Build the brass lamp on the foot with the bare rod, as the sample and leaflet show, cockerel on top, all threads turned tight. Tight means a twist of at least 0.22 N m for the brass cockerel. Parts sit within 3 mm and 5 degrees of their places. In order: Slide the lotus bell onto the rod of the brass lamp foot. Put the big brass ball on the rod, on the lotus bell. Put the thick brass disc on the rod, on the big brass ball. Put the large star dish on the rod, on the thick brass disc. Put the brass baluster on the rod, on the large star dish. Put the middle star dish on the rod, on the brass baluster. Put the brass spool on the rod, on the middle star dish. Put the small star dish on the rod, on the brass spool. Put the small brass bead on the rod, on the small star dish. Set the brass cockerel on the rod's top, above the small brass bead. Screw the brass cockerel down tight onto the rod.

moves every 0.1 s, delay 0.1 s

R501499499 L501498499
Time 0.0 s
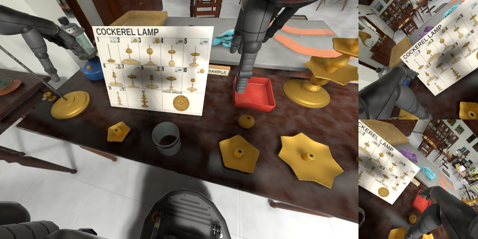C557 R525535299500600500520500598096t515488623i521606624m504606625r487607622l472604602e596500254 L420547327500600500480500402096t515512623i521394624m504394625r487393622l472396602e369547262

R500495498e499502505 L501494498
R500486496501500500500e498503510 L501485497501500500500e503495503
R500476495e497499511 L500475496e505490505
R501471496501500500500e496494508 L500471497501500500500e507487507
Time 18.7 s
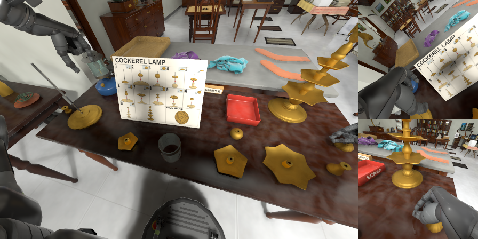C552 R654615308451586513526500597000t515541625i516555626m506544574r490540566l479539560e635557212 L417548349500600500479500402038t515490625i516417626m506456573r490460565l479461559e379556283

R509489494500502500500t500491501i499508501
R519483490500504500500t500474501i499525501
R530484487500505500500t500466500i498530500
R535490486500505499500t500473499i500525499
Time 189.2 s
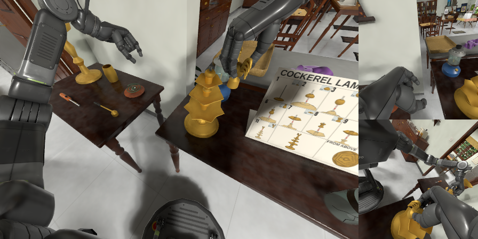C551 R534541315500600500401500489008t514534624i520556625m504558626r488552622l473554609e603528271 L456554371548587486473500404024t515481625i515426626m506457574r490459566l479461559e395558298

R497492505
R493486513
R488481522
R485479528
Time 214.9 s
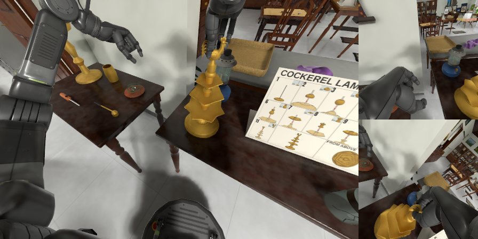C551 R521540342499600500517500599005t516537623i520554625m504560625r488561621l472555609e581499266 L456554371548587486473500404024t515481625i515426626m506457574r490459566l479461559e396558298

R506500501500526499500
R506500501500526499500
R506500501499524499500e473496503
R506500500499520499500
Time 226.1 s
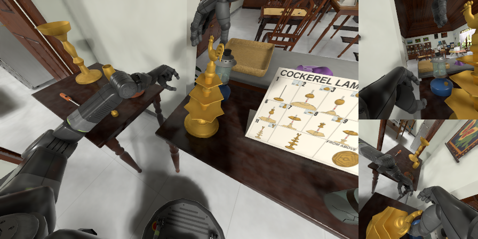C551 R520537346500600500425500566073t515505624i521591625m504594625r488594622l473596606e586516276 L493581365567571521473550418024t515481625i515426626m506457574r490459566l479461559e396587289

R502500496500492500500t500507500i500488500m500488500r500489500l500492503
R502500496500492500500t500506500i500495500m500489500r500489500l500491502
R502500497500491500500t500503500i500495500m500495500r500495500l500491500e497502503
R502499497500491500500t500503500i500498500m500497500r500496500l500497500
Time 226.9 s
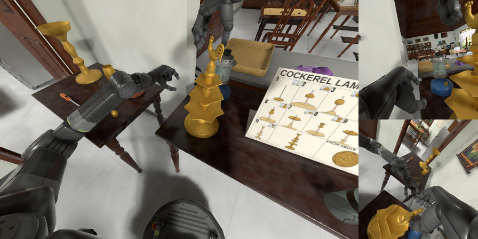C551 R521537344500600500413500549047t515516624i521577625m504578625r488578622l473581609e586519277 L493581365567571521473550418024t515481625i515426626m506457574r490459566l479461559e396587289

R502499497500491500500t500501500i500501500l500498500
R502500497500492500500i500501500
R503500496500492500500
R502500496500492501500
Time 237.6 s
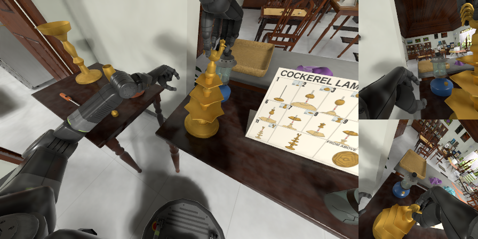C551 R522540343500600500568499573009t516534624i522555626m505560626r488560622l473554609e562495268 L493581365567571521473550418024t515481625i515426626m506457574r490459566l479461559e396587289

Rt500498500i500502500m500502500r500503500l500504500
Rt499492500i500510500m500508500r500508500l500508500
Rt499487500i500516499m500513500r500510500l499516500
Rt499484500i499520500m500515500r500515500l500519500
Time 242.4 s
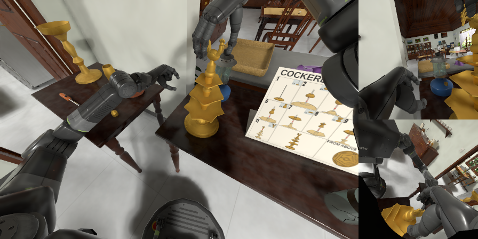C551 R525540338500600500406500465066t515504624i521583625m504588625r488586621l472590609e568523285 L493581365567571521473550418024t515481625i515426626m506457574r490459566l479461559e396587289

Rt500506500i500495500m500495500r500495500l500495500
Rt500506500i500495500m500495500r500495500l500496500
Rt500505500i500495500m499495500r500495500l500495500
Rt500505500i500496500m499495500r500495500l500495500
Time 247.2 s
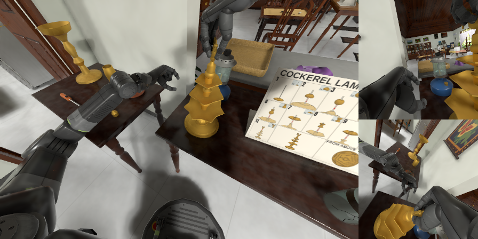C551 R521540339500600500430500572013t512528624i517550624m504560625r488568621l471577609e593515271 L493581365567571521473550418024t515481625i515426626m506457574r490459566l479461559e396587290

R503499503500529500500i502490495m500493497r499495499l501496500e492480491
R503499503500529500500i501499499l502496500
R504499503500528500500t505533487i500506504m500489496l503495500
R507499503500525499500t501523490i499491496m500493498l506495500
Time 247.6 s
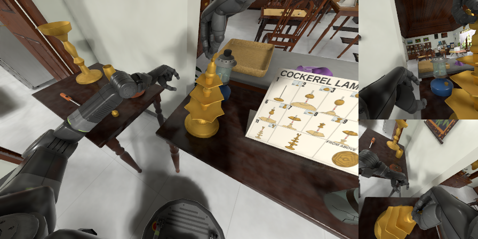C551 R520540340500600500463500593000t520538621i521547623m504557623r488571621l469578609e591508268 L493581366567571521473550418024t515481625i515426626m506457574r490459566l479461559e397587290

R509499501500521499500t499521491i498484493m500494498r500496499l503497500
R510499499500517499500i496478491m500494499
R510499497500513499500t500516493i494480492l500498500
Rt501517492i496479491
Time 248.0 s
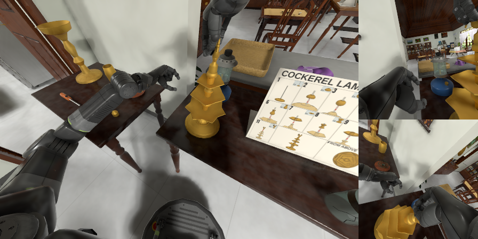C551 R520540340499600500485500599000t517546620i522552626m504552623r490570621l473580609e587503266 L494582365567571521473550418024t515481625i515426626m506457574r490459566l479461559e397587289

Rt502519491i497478490m500495498
Rt503520490m501494498l500497500
Rt503520490i496479490m501493497r498496499
R502498497500500500500t504521490
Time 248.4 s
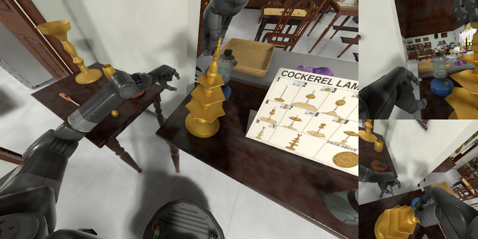C552 R520540341500600500488500599000t515545620i522550626m505552624r489571621l472581609e586503266 L493581365567571521473550418024t515481625i515426626m506457574r490459566l479461559e397587289

R502498498r498496499
Rt503520489i497481491m500493497
Rt503520488i498483491r499496499
Rt503519488i498484492
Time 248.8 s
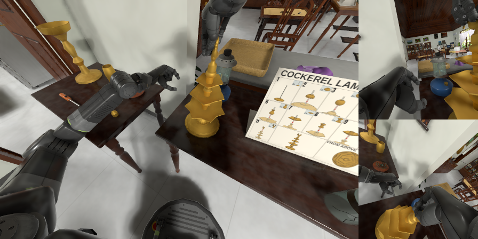C551 R519540341499600500486500599000t515546621i522551626m505551624r489572621l471582609e586503267 L493581365567571521473550418024t515481625i515426626m506457574r490459566l479461559e396587289

R504498497t503517491i500486494m500496498r499497500l501497501
R501498497t501496502i503501500m499511502r499507501l501504500
R498498498t499463508i502536503m499537505r499525502l498515497
R495499500t497442504i500548501m499549503r499530500l499518495
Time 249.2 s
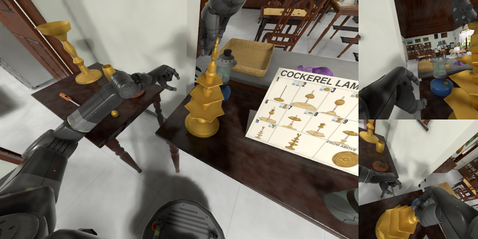C551 R519540341499600500487500599000t515545621i524553626m504556625r489576622l471585609e585503267 L493581365567571521473550418024t515481625i515426626m506457574r490459566l479461559e396587289

R493499501t500450500i500544497l501516494
R495500501t501472496i498523495r500513498
Rm500510497r500506499
hold
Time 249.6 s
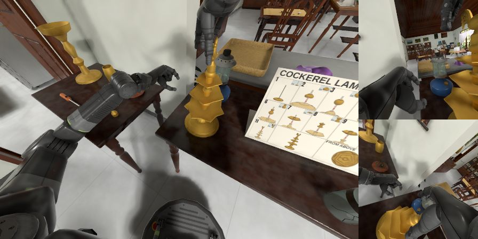C551 R516540342500600500488500599096t515490624i522604625m504601627r488606622l472604603e582503268 L493582365567571521473550418024t515481625i515426626m506457574r490459566l479461559e396587289

hold
hold
hold
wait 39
R501498498500496500500
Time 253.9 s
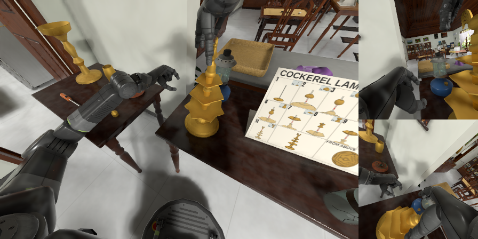C551 R516540342500600500488500599096t515488623i521605624m504606625r488607622l472604602e582503268 L493581365567571521473550418024t515481625i515426626m506457574r490459566l479461559e396587289

R502498498500491500500
R503499497500487500500
R504499497501484500500
R504499496500482500500e512511502
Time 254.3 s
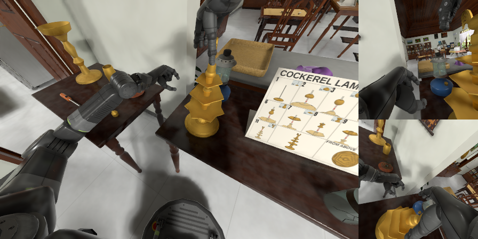C551 R517540341500600500478500598096t515488623i521605624m504606625r488607622l472604602e584505269 L493581365567571521473550418024t515481625i515426626m506457574r490459566l479461559e396587289

R503499496500480500500e511511502
R504499496500480499500
R504499496500481500500
R505499497500482500500
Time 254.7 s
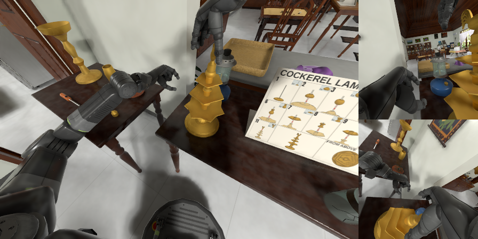C551 R518539340501600501451500587096t515488623i521605624m504606625r488607622l472604602e589509270 L493581365567571521473550418024t515481625i515426626m506457574r490459566l479461559e396587289

R505499498500483500500
R505499498500483500500
R506499497500484500500
R506499497500484500500
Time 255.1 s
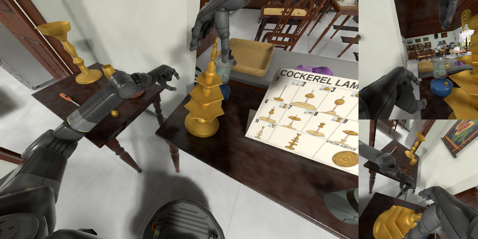C551 R520539340501600500432500573096t515488623i521605624m504606625r488607622l472604602e591514272 L493581365567571521473550418024t515481625i515426626m506457574r490459566l479461559e396587289

R506499498500484500500
R506499498500484500500
R506499498500484500500e499507504
R506499497500483500500
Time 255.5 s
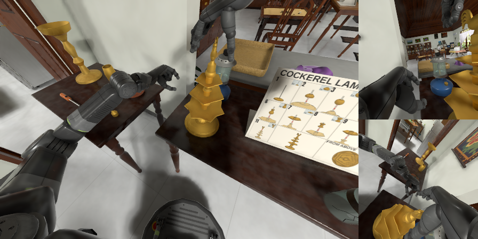C551 R522540339501600501417500556096t515488623i521605624m504606625r488607622l472604602e592518274 L493581365567571521473550418024t515481625i515426626m506457574r490459566l479461559e396587289

R506499497499483500500
R505499498499484500500
R505499498500485500500
R504499498500488500500
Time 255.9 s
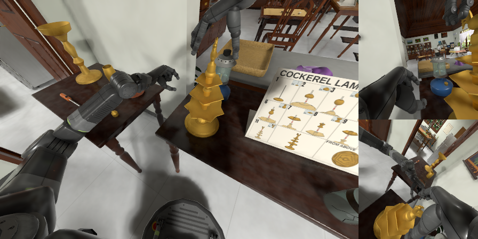C551 R524540339501600500407501537096t515488623i521605624m504606625r488607622l472604602e591521276 L493581365567571521473550418024t515481625i515426626m506457574r490459566l479461559e396587289

R504498498500491500500
R503499498500495500500
hold
hold
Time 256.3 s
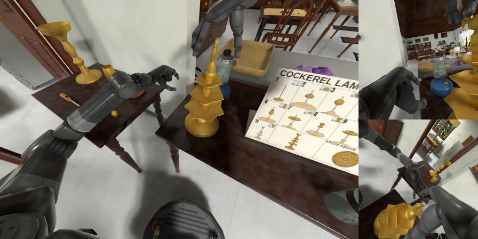C551 R525540339501600500403500526096t515488623i521605624m504606625r488607622l472604602e589523278 L493581365567571521473550418024t515481625i515426626m506457574r490459566l479461559e396587289

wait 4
Rt500510501i500496501m500495500r500495500l500497502
Ri500495501
Rt500509501i500495501m500495500r500496500l500497502
Rt500507500i500495500m500495500r500496500l500496502
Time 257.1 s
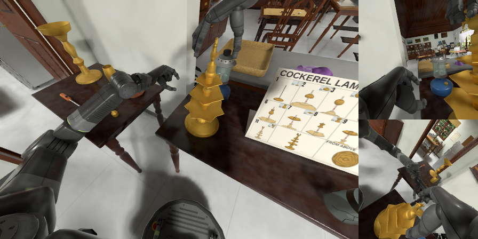C551 R525540339501600500403500526092t515496624i521602625m504603625r488603622l472602604e589523278 L493581365567571521473550418024t515481625i515426626m506457574r490459566l479461559e396587289

Rt500507500i500495500m500495500r500496500
Rt500506500i500496500m500495500r500496500l500496502
Rt500507500i500496500m500495500r500496500l500495502
Rt500508500i500496500m500495500r500496500l500495502
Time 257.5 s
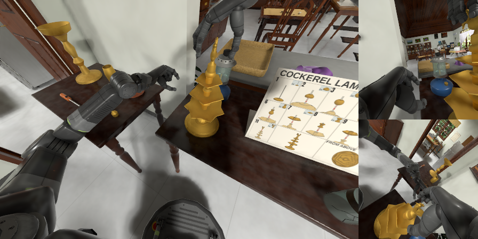C551 R525540339501600500403500526077t515504624i521595626m504597625r488598622l472596606e589523278 L493581365567571521473550418024t515481625i515426626m506457574r490459566l479461559e396587289

Rt500507500i500496500m500495500r500496500
Rt500506500i500496500m500495500r500496500l500495501
Ri500496500m500495500r500496500l500493501
Rt500503500i500496500m500495500r500495500l500494500
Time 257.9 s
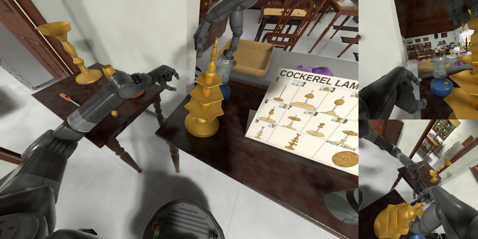C551 R525540339501600500403500526064t515512624i521590626m504591625r488593622l472590609e589523278 L493581365567571521473550418024t515481625i515426626m506457574r490459566l479461559e396587289

Rt500503500i500496500m500495500r500495500l500495500
Ri500496500m500495500r500495500l500495500
Rt500503500i500496500m500495500r500495500l500494500
Rt500503500i500495500m500495500r500495500l500494500
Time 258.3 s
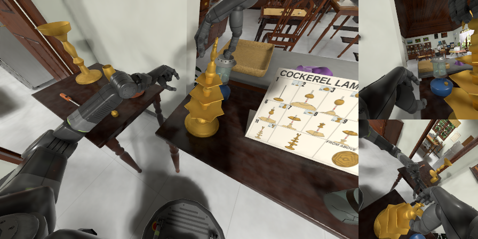C551 R525540339501600500403500526053t515516624i521585626m504584625r488587622l472581609e589523278 L493581365567571521473550418024t515481625i515426626m506457574r490459566l479461559e396587289

Ri500495500m500495500r500495500l500495500
Rt500503500i500495500m500495500r500495500l500494500
Ri500495500m500495500r500495500l500494500
Rt500503500i500495500m500495500r500495500l500495500
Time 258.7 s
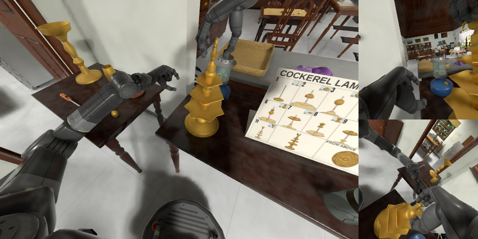C551 R525540339501600500404500526044t515519624i521579626m504577625r488580622l472574609e589523278 L493581365567571521473550418024t515481625i515426626m506457574r490459566l479461559e396587289

Rt500503500i500495500m500495500r500495500l500495500
Rt500503500i500494500m500495500r500495500l500495500
Rt500503500i500494500m500495500r500495500l501495500
Rt500503500i500494500m500495500r500495500l501495500
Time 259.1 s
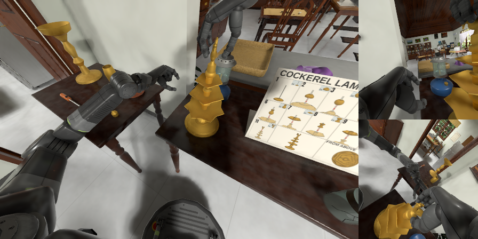C551 R525540339501600500404500526034t515522624i521572626m504571625r488574622l472567609e589523278 L493581365567571521473550418024t515481625i515426626m506457574r490459566l479461559e396587289

Rt500503500i500494500m500495500r500495500l500495500
Rt500504500i500494500m500495500r500495500l500495500
Rt500504500i500494500m500495500r500495500l500495500
Rt500504500i500494500m500500499r500495500l500495500
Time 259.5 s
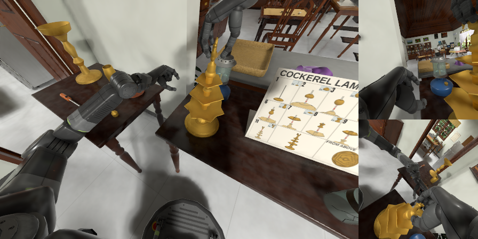C551 R525540339501600500403500526024t515526624i521565626m504566626r488568622l472561609e589523278 L493581365567571521473550418024t515481625i515426626m506457574r490459566l479461559e396587289

Rt500504500i500499499m500501499r500495500l500495500
Rt500504500i500500499m500501500r500495500l501500500
Rt500504500r500495500l501501500
Rt500504500m500501500r500495500
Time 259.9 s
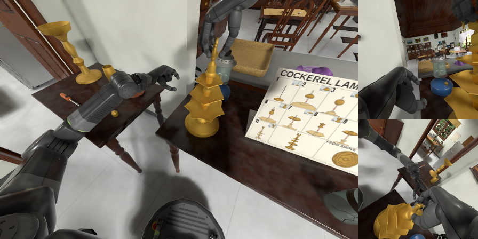C551 R525540339501600500403500526019t515531624i521564625m504566625r488561622l472559610e589523278 L493581365567571521473550418024t515481625i515426626m506457574r490459566l479461559e396587289

Rt500504500r500499500
Rt500504500i499500500
Rt500504500i499500500r500500499
Rt500504500i500499500
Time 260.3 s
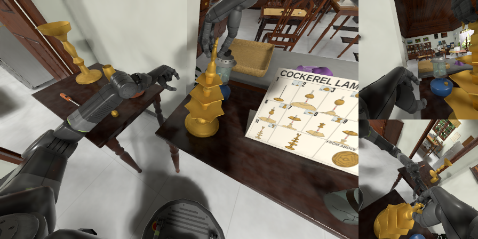C551 R525540339501600500403500526015t515536624i521564625m504567625r488561622l473559610e589523278 L493581365567571521473550418024t515481625i515426626m506457574r490459566l479461559e396587289

Rt500504500i501500500
Rt500504500
Rt501508497i500494499m500498500r500498499l500503500
Rt502520491i499487496m500495498r500497499
Rt504530484i499482493m500492497r500495498l500501499
Ri499482493
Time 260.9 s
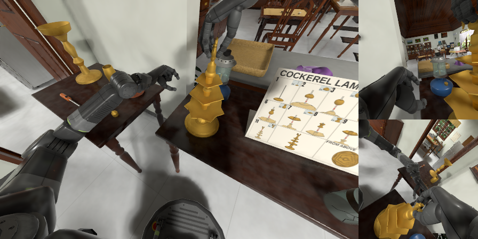C551 R525540339501600500403500526011t516539624i521564626m504566625r488561622l473561610e589523278 L493581365567571521473550418024t515481625i515426626m506457574r490459566l479461559e396587289

Ri499482493m501492497r501495498l500498499
Rl500499500
R500498499500500500500
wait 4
R501498498500503500500
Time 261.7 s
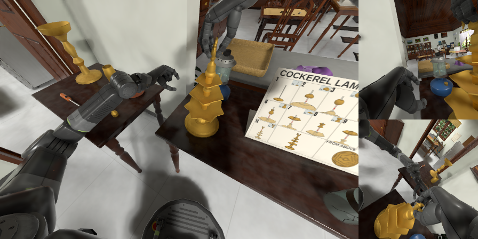C551 R525540339501600500403501526008t515541623i522563625m505565624r488561621l473561609e589523278 L493581365567571521473550418024t515481625i515426626m506457574r490459566l479461559e396587289

R502498497500506500500
R502498498500509500500
R501498498500512500500
R501498498501515500500e508493492
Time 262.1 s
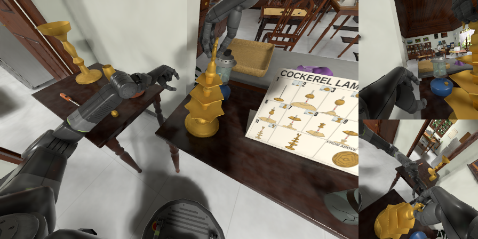C551 R525540338501600500406501533008t514540623i521562625m505565624r488562621l473562609e590522277 L493581365567571521473550418024t515481625i515426626m506457574r490459566l479461559e396587289

R501499499501517500500
R501499499500518500500t508530485i499485494m500493498l501496499
R501498500500519501500
R502499500500517501500i499488496l500495499
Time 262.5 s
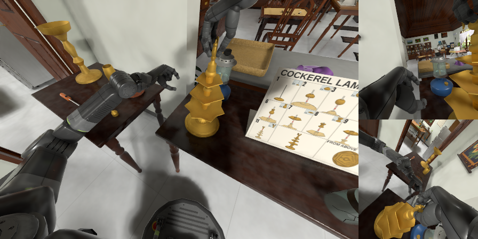C551 R524539338501600500414501551009t512538624i522560624m505565625r488564622l473567610e593520274 L493581365567571521473550418024t515481625i515426626m506457574r490459566l479461559e396587289

R502499500500515501500t510532484r500492497
R503499500500513500500
R503499500500511500500t511533483i499491496l499493499
hold
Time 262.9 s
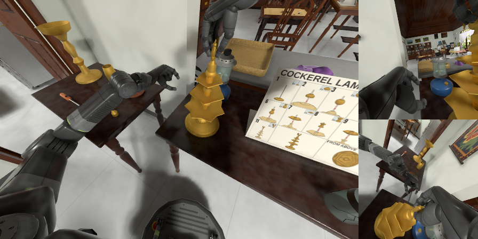C551 R524539338501600500423501564009t512538624i522558624m505565625r488566622l474569610e594517272 L493581365567571521473550418024t515481625i515426626m506457574r490459566l479461559e396587289

Rt512533483r500491497l498493499
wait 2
Rt507518494i499495499m500497499r500496499l499496500
Rt499500500i500499500m500499500r501500500l501500500
Rt500499500i500501500m500501500r500501500l500501500
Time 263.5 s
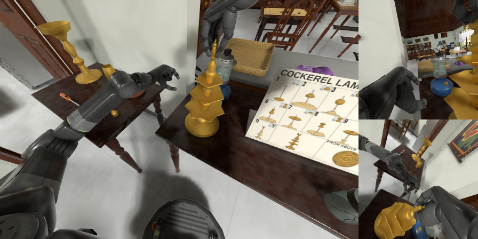C551 R523539338501600500425501566010t512537624i521559624m505565625r488566622l474570610e594517272 L493581365567571521473550418024t515481625i515426626m506457574r490459566l479461559e396587289

Rt500499500i500502500m500501500r500501500l499501500
Rt501499500i500502500m500502500r499502500l500502500
Rt501498500i500502500m500503500r500502500l500502500
Rt502488500i500510500m500509500r500506499l498505500
